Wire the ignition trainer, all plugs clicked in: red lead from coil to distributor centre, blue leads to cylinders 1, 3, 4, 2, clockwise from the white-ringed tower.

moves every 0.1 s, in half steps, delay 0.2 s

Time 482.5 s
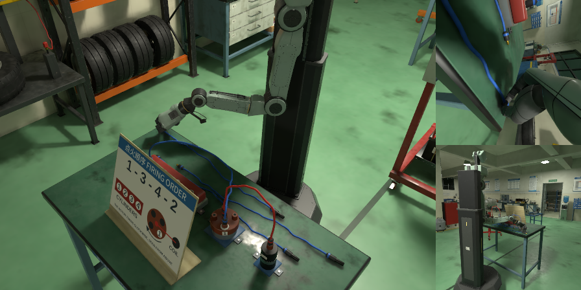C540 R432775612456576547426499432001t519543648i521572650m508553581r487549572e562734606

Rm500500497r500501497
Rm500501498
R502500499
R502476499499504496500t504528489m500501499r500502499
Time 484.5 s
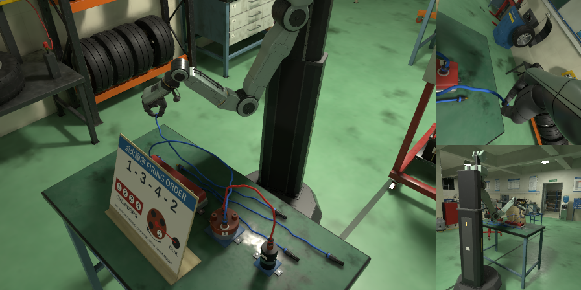C540 R433727578502598520400501506001t520542648i521572650m508554575r487552567e525723591

R505440434470518505500t503518494i503481493
R509442428469512507500t502512496i502487496
R514446423466506510500t502514495i502485495
R521454416465498509500t503518494i503482494
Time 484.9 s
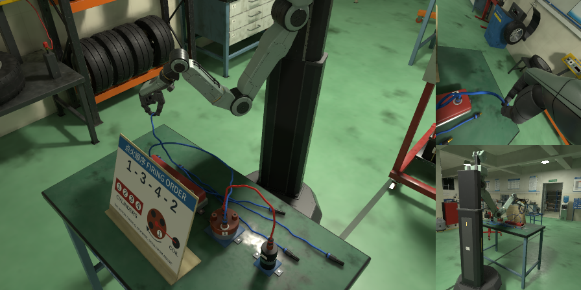C540 R434714562500600497402500520002t520542648i521572650m508554575r487552567e519719585

R526462413466490504500t503521493i503479492
R530474413468484497500t503524492i504477491
R533486417469478495500t504526490i505474489
R535496422472474496500t504529488i505471487
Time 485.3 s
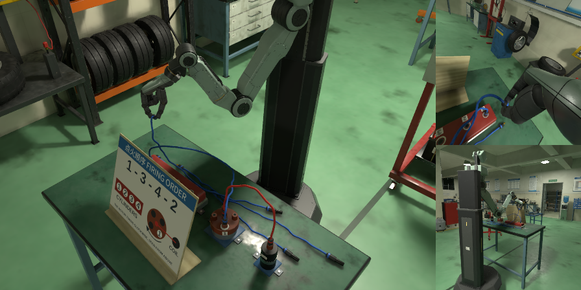C540 R439705542498596472401502514002t520542648i521572650m508554575r487552567e520718582

R535506431474472496500
R535512437474470497500
R536518441474468497500t507527489i500471487
R537524443477468494500
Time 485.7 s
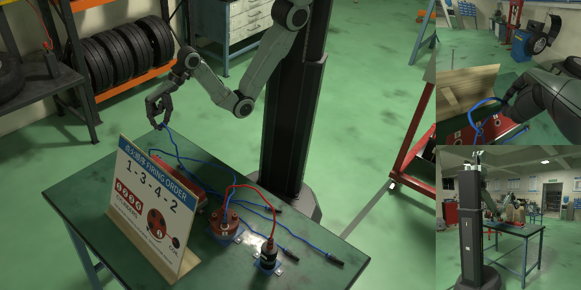C540 R448705525508589454400505493000t517544647i527571651m508554575r487552567e523720583

R536526445479468494500t510527489
R536530447479468494500
R537532449479468494500
R538534447481468491500
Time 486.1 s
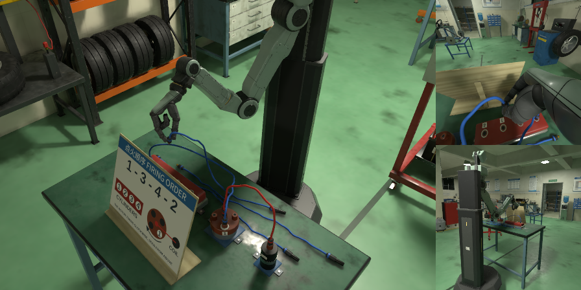C540 R457710512524580445406506468001t519542648i522572650m508554575r487552567e527723585

R539534444483468491500
R542538439483466491500
R545540436484468490500
R550542430489474491500
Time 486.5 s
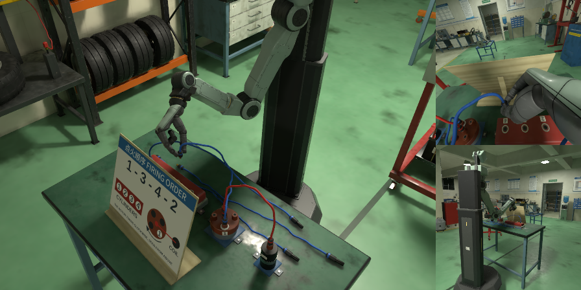C540 R467717499544570444417507444001t521542648i521572650m508554575r487552567e529724585

R554544425492482494500
R556548424495492497500
R557550426
R554550431
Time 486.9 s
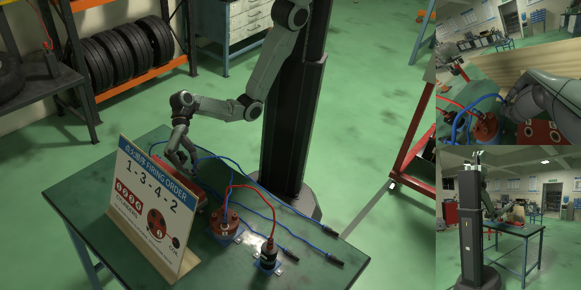C540 R479726483555564447427507432001t521542648i522572650m508554575r487552567e533724581

R550550439
R541552450
R532552461
R520550475
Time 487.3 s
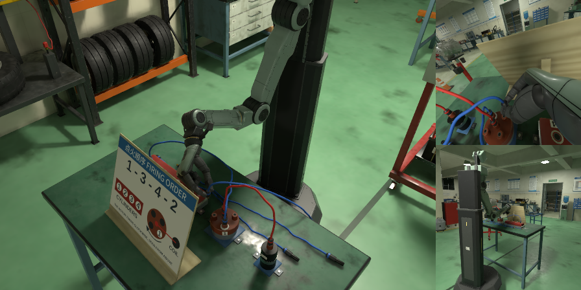C540 R490737469555564447427507432001t521542648i522571650m508554575r487552567e539726579

R507544489
R501526498
hold
hold
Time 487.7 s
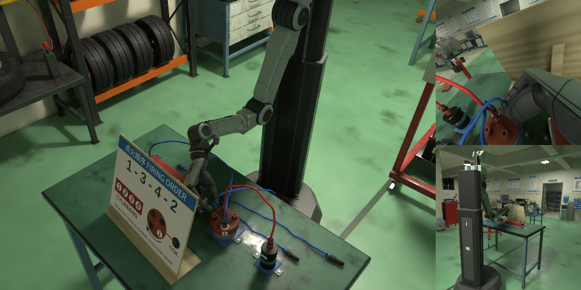C540 R493746466555564447426507433001t521542648i522571650m508554575r487552567e541727579

hold
Rt505529488i505472488
hold
hold
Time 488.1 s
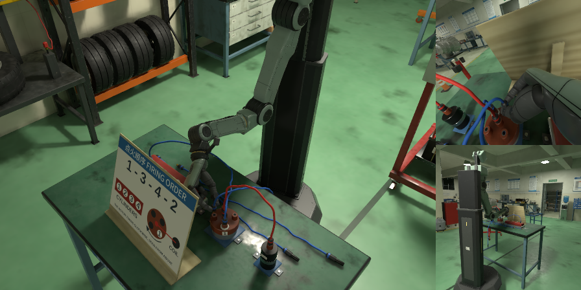C540 R493746466555564447426507433001t521542648i521571650m508554575r487552567e542727579

hold
hold
hold
hold
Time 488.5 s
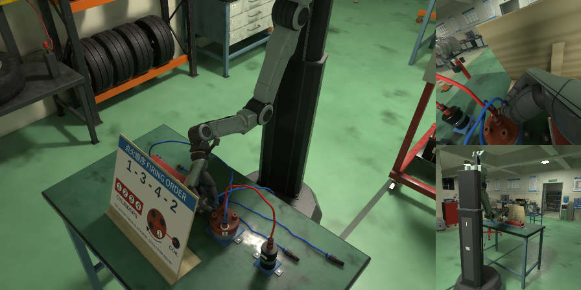C540 R493746466555565447426507433001t520542648i521572650m508554575r487552567e542727579

hold
hold
hold
hold
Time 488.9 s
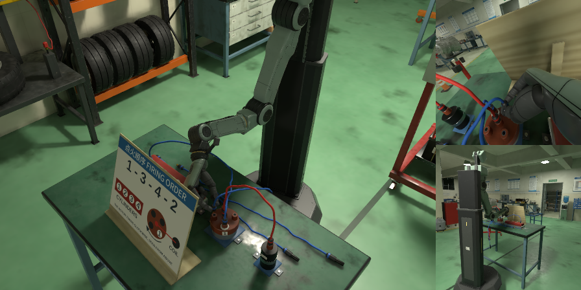C540 R493746466555565447426507433001t520542648i521572650m508554575r487552567e542727579

hold
hold
hold
hold
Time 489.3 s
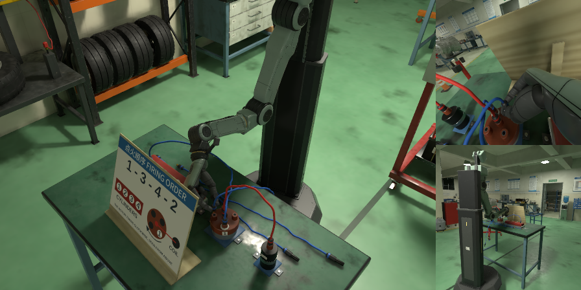C540 R493746466555565447426507433001t520542648i521572650m508554575r487552567e542727579

hold
hold
hold
hold
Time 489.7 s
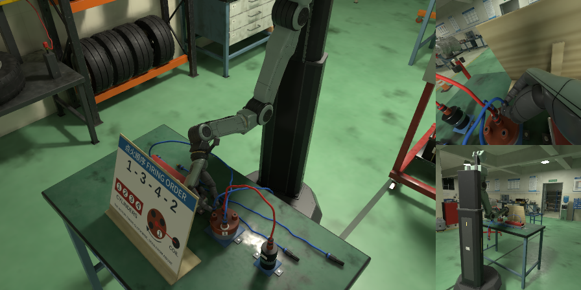C540 R493746466555565447426507433001t520542648i521572650m508554575r487552567e542727579

hold
hold
hold
hold
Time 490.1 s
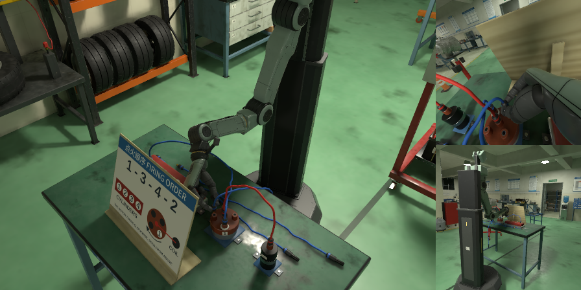C540 R493746466555565447426507433001t520542648i521572650m508554575r487552567e542727579

hold
hold
hold
hold
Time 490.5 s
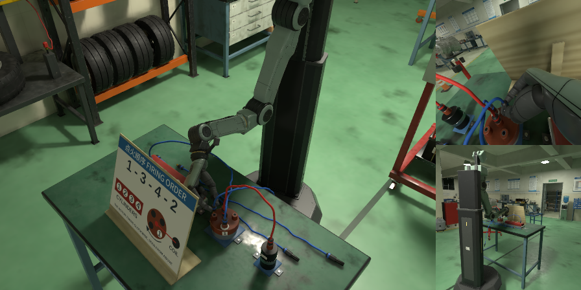C540 R493746466555565447426507433001t520542648i521572650m508554575r487552567e542727579

hold
hold
hold
hold
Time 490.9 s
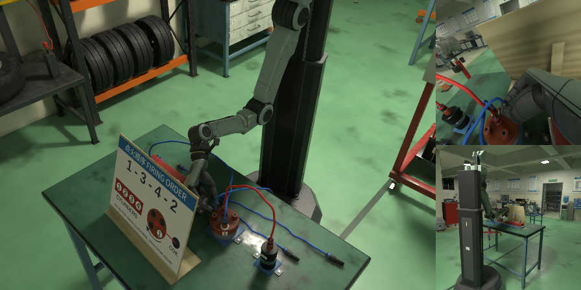C540 R493746466555565447426507433001t520542648i521572650m508554575r487552567e542727579

hold
hold
hold
hold
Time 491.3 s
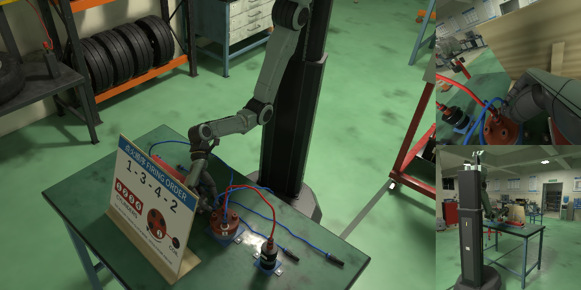C540 R493746466555565447426507433001t520542648i521572650m508554575r487552567e542727579

hold
hold
hold
hold
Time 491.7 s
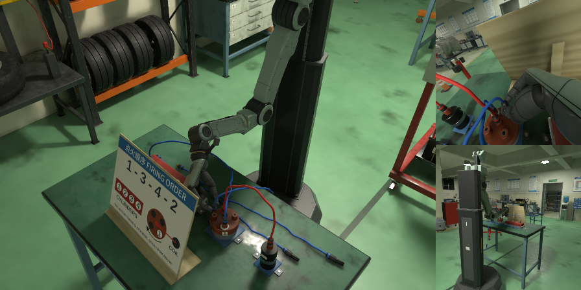C540 R493746466555565447426507433001t520542648i521572650m508554575r487552567e542727579

hold
hold
hold
hold
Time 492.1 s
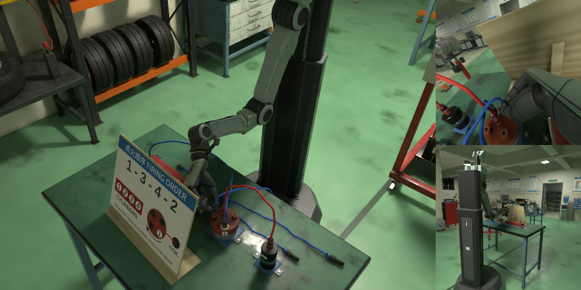C540 R493746466555565447426507433001t520542648i522572650m508554575r487552567e542727579

hold
hold
hold
hold
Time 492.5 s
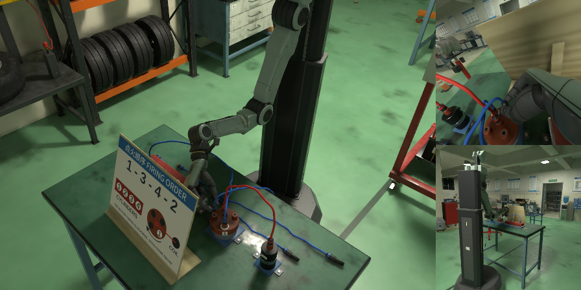C540 R493746466555565447426507433001t520542648i522572650m508554575r487552567e542727579

hold
hold
hold
hold
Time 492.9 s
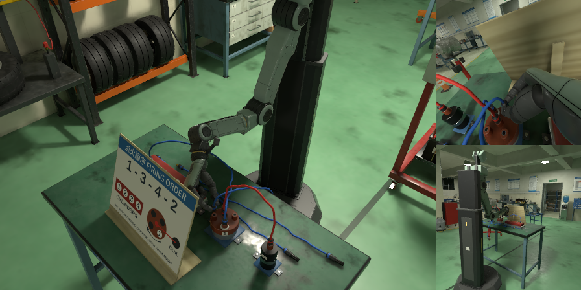C540 R493746466555565447426507433001t520542648i522572650m508554575r487552567e542727579

hold
hold
hold
hold
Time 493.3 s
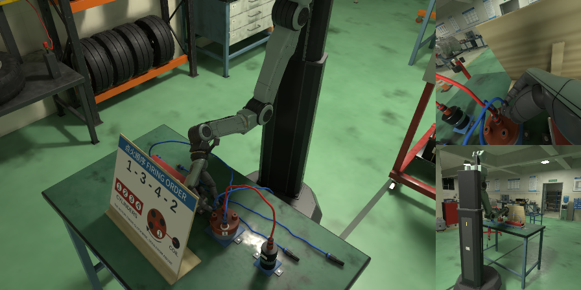C540 R493746466555565447426507433001t520542648i522572650m508554575r487552567e542727579

hold
hold
hold
hold
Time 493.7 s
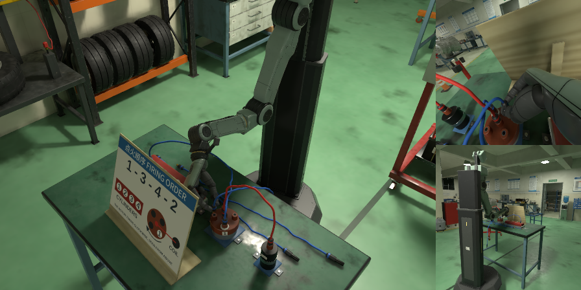C540 R493746466555565447426507433001t520542648i522572650m508554575r487552567e542727579

hold
hold
hold
R500504500498500501500
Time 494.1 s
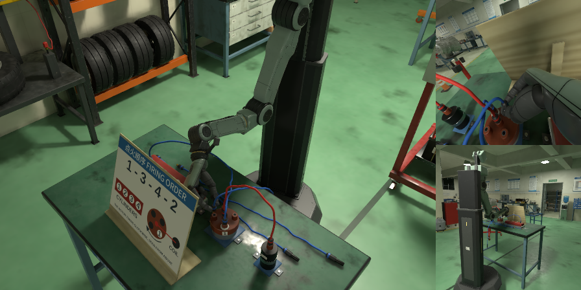C540 R493746466555565447426507433001t520542648i522572650m508554575r487552567e542727579

R500510500497500503500
R501512502
R501508502
R500506500
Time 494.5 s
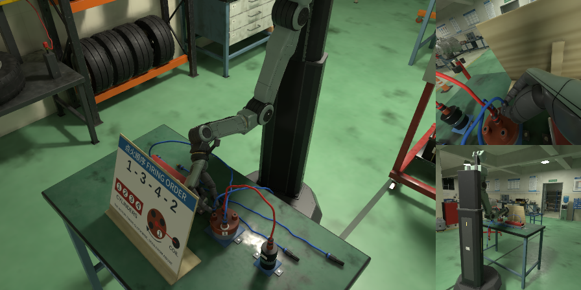C540 R493747466554564446426505433001t520542648i522572650m508554575r487552567e542727580

R500506500
R500508500
R500508500
R500510500500500500500t504526490i504476491
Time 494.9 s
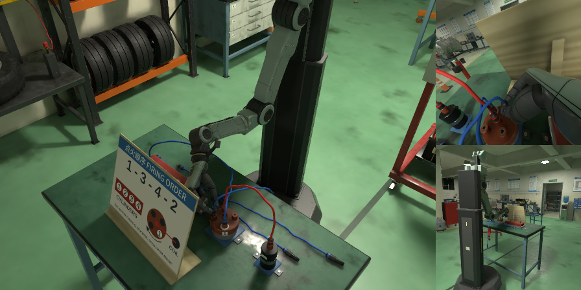C540 R493749466554564445426505433001t521542648i522572650m508554575r487552567e542727580

R500512500t504528488i504474489
R498512501t504529487i504472488
R500514500
Rt504529488
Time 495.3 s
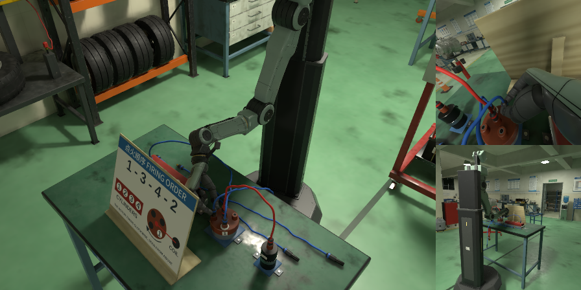C540 R493750466554564445426504433001t521542648i521572650m508554575r487552567e543727580

R500506500
hold
hold
hold
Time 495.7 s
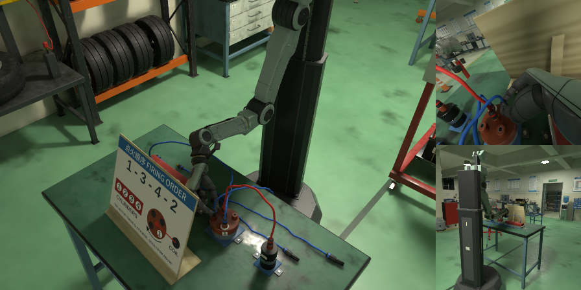C540 R493751466554564445426504433001t522543648i527572651m508554575r487552567e543727580

hold
hold
hold
R499502498
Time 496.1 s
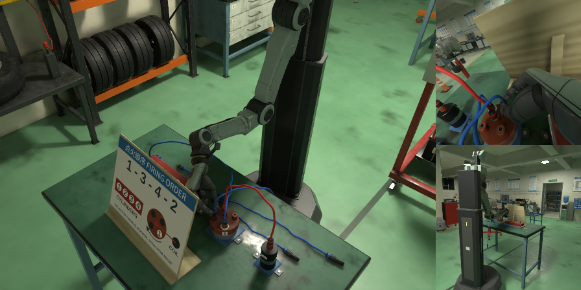C540 R493751466554564445426504433001t522543648i527572651m508554575r487552567e543727580

R501502498t503522492i499475490
Rt501507498i499492498
Rt501500500i501500500
R500502500t501500500i501501500
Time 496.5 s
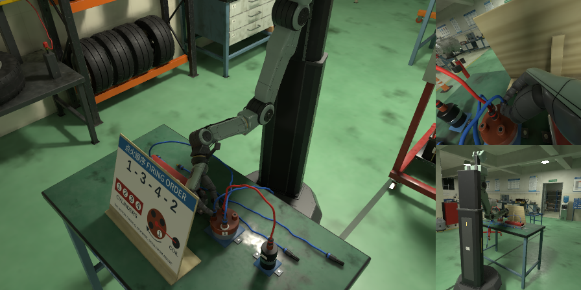C540 R493751466554564445426504433001t522542648i525572651m508554575r487552567e543727580

Rt500500499i501501500
Rt500500499
Rt500498500i501502500
Rt500497500i501504499
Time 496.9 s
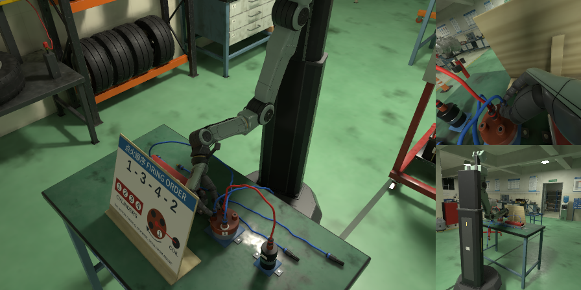C540 R493751466554564446426505433005t523540648i527574651m508554575r487552567e543727580

hold
Rt500498500i499502500m500499502r500499502
R502500499501500502500t498498500i496500500m500499507r500498506
R503496497509500510500t498499501i496499500m500499510r500499506
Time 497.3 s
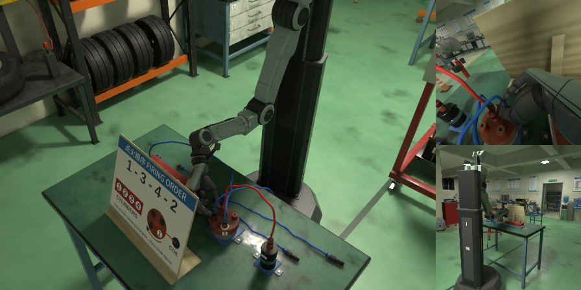C540 R493751466554564445426505433009t522537648i527578650m508553576r487552568e543727580

R505494494518498519500t498499501i496499500m500499509r500499507
R503492491522498523500i497500500m499500506r500499506
R506492492522500523500t499500500m499500504r500498505
R506492492523500522500r500499503
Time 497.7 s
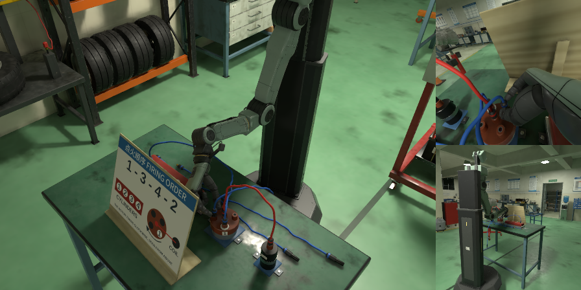C540 R493751465546576453426503433009t520536649i522577650m508552587r487549576e543727578

R506492492523500522500
R506492492522498523500r500500501
R506496492522498523500
R504496493523500522500
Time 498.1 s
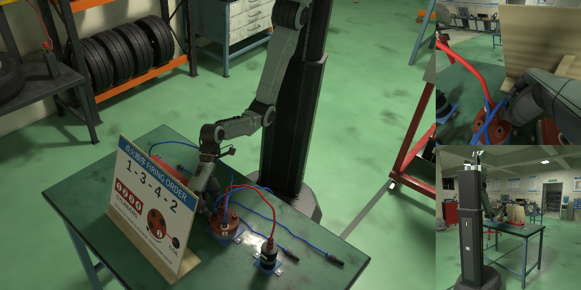C540 R494750464532589468426502433010t520536649i521577650m508552589r487548579e544725573

R505496494524500524500t500502500i500497500
R506496494522498523500t500503499i500496499
R506496494521498521500t500508498i500492498m500500498r500500498
R503498497514500512500t501511497i501490497m501500496r500500496
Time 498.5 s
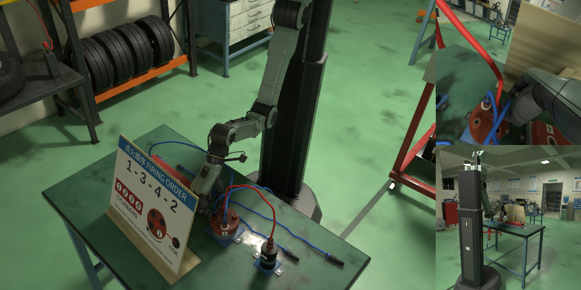C540 R494749464515597484426500433008t520536649i521575650m508552589r487548580e546723567

R500500500506500505500
Ri501494498m500500496r500500496
Rt501511497i501492497m500500496r500500497
Rt502520494i503483494m500500496r500500497
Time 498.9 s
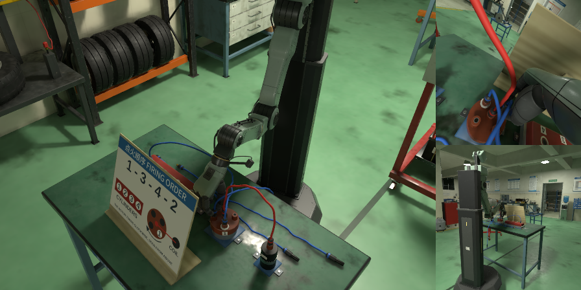C540 R494749464509599490426500432004t520539648i521571649m508552585r487548575e546723564

R499500498t503528490i504476490m500500496r500501497
R499502498i504476490m500500496r500501497
R500504500t503528489i504475489r500501497
R500510500i505475490m500501497r500501497
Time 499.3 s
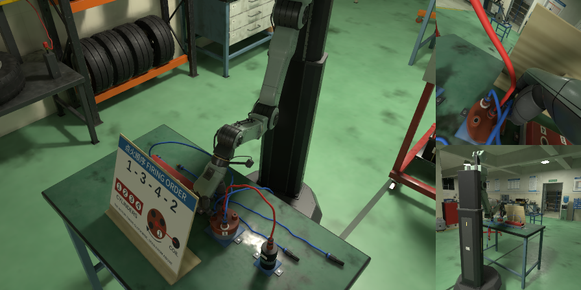C540 R494749463509599490426500432002t519540648i521570649m508552579r487549571e546722564

R499514498t504528489i501475489
R497520497t506525491i490488494m500501498r500501498
R492524494i494494497m500501499r500502499
R491528497t509522492i498492496
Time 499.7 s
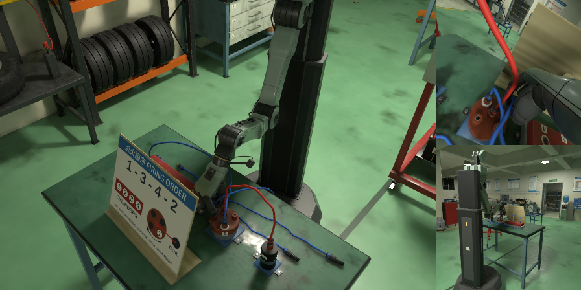C540 R496750464509599490427500432000t513547645i528554643m508553576r487550568e547723565

R486532502t511524492i501493497
R485534505t511524491
R484538503
R487530498t508524491i498494497
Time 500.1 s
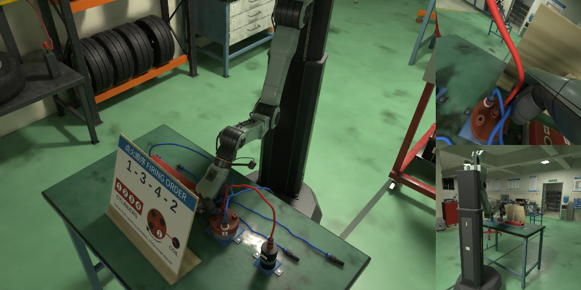C540 R496752464509599490427500432000t514548646i528550642m508554576r487552568e547723565

R486530496i498495498
R488528493i497496498
R488520493t508525490
Rt509526490i499493496
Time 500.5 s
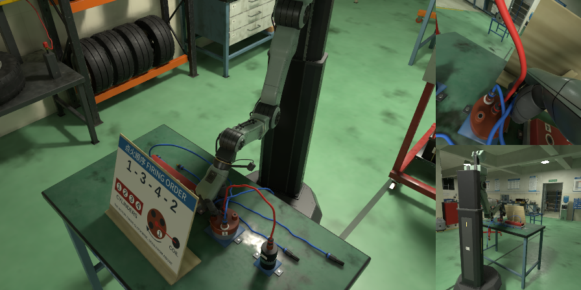C540 R496754464509599490427500432000t513547646i528550643m508554576r487552568e547723566

Ri501491495
hold
hold
hold
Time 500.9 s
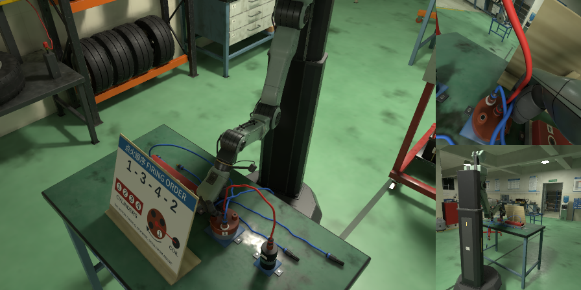C540 R497754463509599490427500432000t511546646i525550643m508554575r487552568e548723565

hold
hold
hold
hold
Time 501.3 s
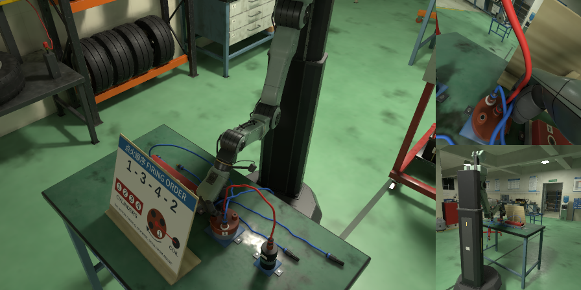C540 R497754463509599490427500432000t511546646i525550643m508554575r487552568e548723565

hold
hold
hold
hold
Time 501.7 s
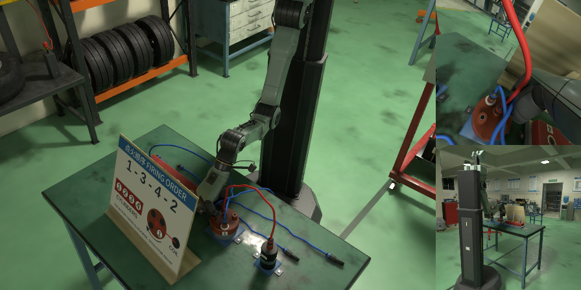C540 R497754463509599490427500432000t511546646i525550643m508554575r487552568e548723565

hold
hold
hold
hold
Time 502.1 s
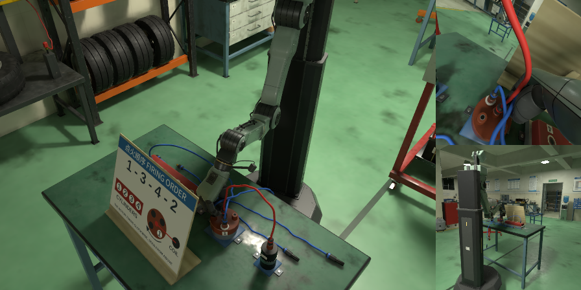C540 R497754463509599490427500432000t511546646i525550643m508554575r487552568e548723565

hold
hold
hold
hold
